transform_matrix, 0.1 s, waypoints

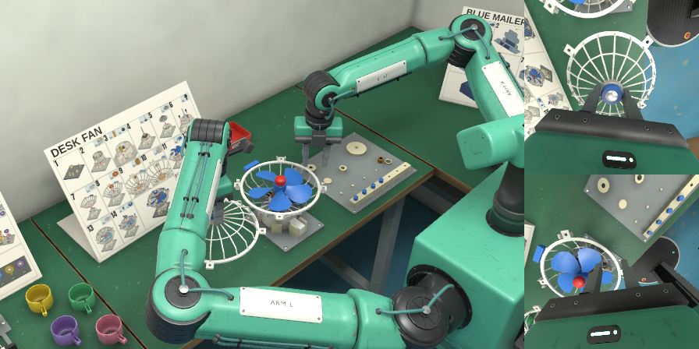R 554 -38 168, 0 0 -100, -70 -71 0, 36. L 566 279 194, 0 -1 -100, -96 29 0, 41. Base. Camera -219 899 1168, 54 -53 -65, -69 -72 1
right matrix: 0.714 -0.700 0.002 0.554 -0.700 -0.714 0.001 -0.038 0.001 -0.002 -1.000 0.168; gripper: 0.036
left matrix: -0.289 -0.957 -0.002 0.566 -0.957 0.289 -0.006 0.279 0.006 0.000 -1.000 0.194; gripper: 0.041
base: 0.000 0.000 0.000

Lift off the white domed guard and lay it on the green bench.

right matrix: 0.315 -0.949 0.002 0.577 -0.949 -0.315 0.003 0.024 -0.002 -0.003 -1.000 0.182
left matrix: -0.289 -0.957 0.001 0.562 -0.957 0.289 0.009 0.341 -0.009 0.002 -1.000 0.149; gripper: 0.031
base: 0.000 -0.001 0.000
